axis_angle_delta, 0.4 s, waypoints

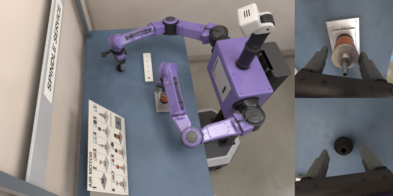R 622 -338 50, 0 0 -100, 35 -94 0, 72. L 399 -51 122, 0 0 -100, -92 40 0, 72. Base. Camera 622 618 1354, -8 -46 -88, -98 18 0

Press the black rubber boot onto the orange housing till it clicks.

right position: 0.0 0.0 -0.4
left position: -0.2 -0.1 0.6; rotation: 0.19 -0.05 -0.98 0.1
base: 0.0 0.0 0.0
